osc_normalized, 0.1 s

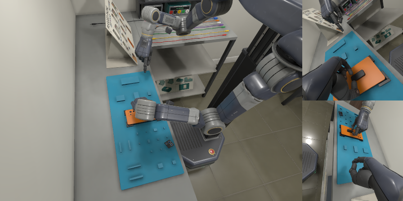R 375 -230 894, -11 -16 -98, 55 81 -19, 0, tips 33 78 94, 29 110 121, 5 40 64, -10 37 59, -22 38 55. L 452 53 825, -4 4 -100, 0 100 4, 10, tips 18 -29 107, 18 -63 108, 6 -45 64, -10 -43 57, -22 -41 51. Base. Camera 553 447 1518, -18 -55 -82, -97 24 5

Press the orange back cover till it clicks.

[0.000, 0.000, 0.000, 0.000, 0.000, 0.000, 1.00, 0.000, 0.000, 0.000, 0.000, 0.000, 0.000, 0.000, 0.000, 0.000, 0.000, 0.000, 0.000, 0.000, 0.000, 0.000, 0.000, 0.000, 0.017, 0.000, 0.000, 0.000, 0.82, 0.000, -0.006, -0.006, 0.000, 0.000, 0.000, 0.000, 0.000, 0.009, 0.000, 0.000, 0.000, 0.000, 0.001, 0.007, 0.000, 0.000, 0.000]
